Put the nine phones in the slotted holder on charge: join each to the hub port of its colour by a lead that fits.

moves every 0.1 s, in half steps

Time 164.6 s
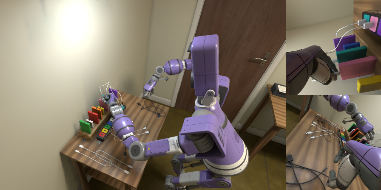C541 R532732510498600497432497426013t517527606i517567608m507544574r490540566e617665533 L450719481418536544460518410002t512461624i521444625m506443625r490459560e514706374

L495498495t504508501i503492501m501493500r500501506
Lt503509501i502493500m500494500r500501505
L499498498t501505501i501497500
L509496493t500501500m500499500r500500502
L520490488i500501500m500501500
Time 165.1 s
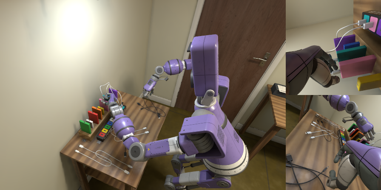C541 R532732510498600497432497426013t517527606i517567608m507544574r490540566e617665533 L450718480418536544460518410017t515469624i524437625m506436625r490460566e514706373

L524482481
L526472474
L531458462
L538448452
L557446444
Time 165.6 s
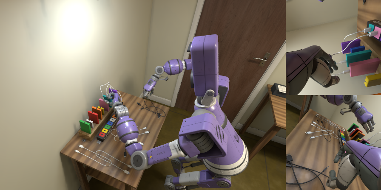C541 R532732510498600497432497426013t517527606i517567608m507544574r490540566e617665533 L459708471418536544460518410016t515468624i524438625m506438625r490460566e517711365

L576454443
L590468442
L594484442
L591502445
L582510452
